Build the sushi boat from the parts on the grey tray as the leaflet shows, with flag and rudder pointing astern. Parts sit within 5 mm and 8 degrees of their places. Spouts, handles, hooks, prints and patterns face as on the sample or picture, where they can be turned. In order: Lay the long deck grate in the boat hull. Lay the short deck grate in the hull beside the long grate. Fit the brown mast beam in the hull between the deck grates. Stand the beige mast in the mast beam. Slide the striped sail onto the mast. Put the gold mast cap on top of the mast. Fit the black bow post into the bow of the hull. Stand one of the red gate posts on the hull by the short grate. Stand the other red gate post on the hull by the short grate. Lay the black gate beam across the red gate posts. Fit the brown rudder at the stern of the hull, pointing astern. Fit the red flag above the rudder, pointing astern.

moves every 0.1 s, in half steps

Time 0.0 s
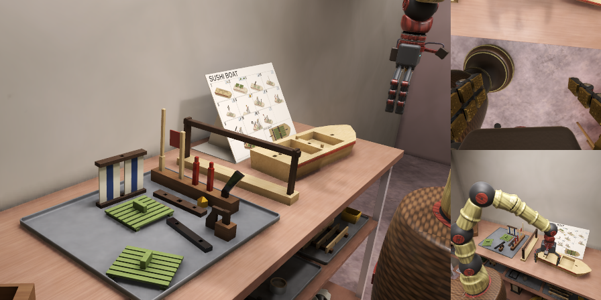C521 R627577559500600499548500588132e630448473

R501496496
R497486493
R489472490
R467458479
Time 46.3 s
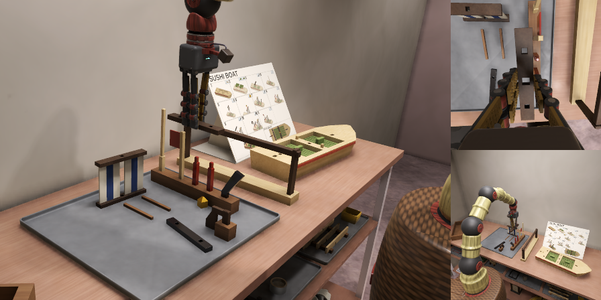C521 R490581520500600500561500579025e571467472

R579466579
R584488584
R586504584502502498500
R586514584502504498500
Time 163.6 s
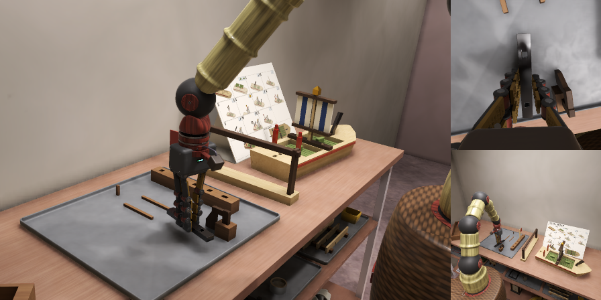C521 R490627475501600500576499565019e557478458

R510418514
R520400525
R528394545
R539404563500498498500
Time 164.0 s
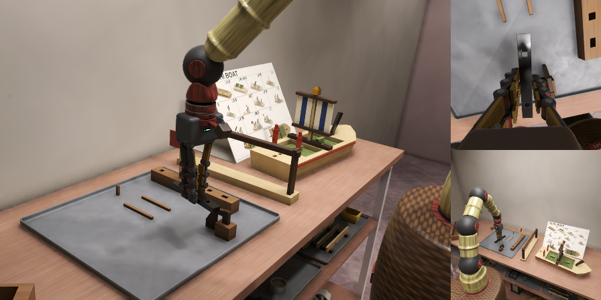C521 R493610480500600500576500565019e567468458

R549422580500496498500
R557440590
R564458599500498498500
R563468603500496500500
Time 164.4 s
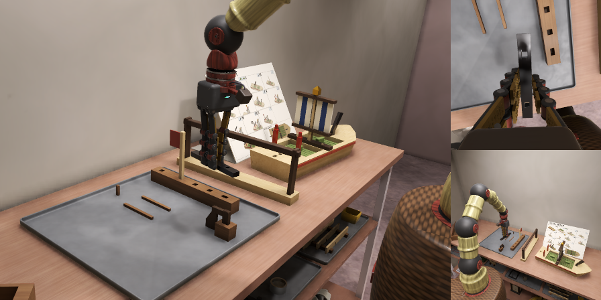C521 R503597497500600500574500567019e577461463

R565476603
R565478603
R567480603502498498500
R567480605502496498500
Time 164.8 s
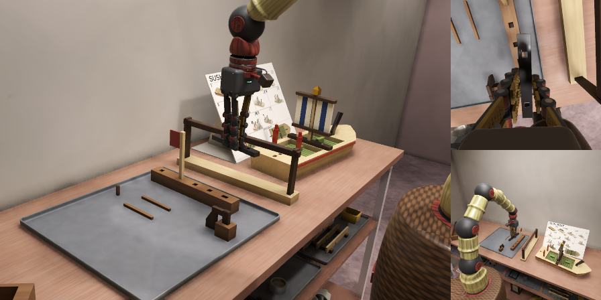C521 R514593514500600499573501568019e584459470

R567480605502496498500
R565480603502496498500
R565482603
R565482603500496500500
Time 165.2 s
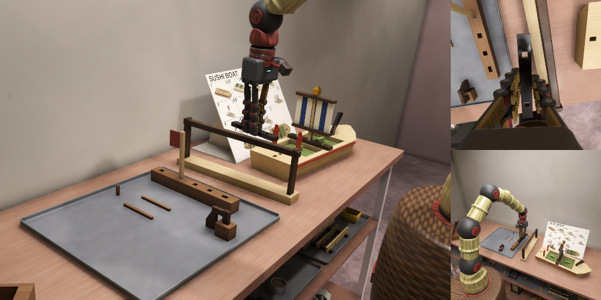C521 R528589538500600500571500570019e590459478

R565484603500496500500
R565486603
R565488603502498498500
R563490603502496498500
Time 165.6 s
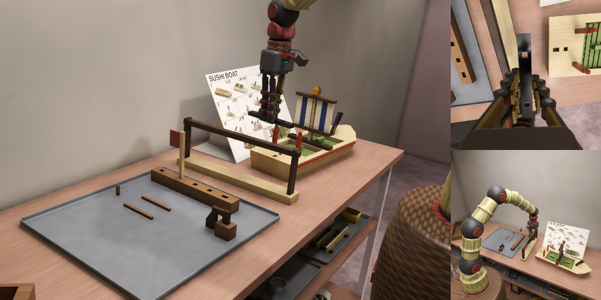C521 R541587558500600499570501572019e594461488

R564494601
R564500599
R558508588502498500500
R547516574
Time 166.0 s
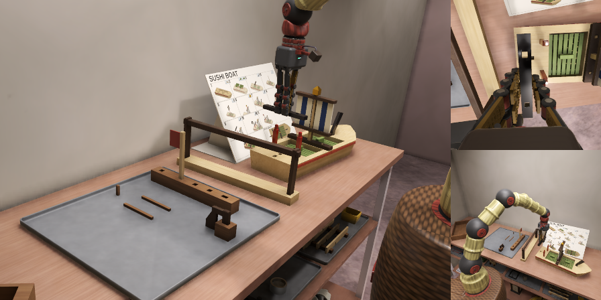C521 R552587577500600499569501573019e597466499

R533526549
R522534532
R510534512
R504528503
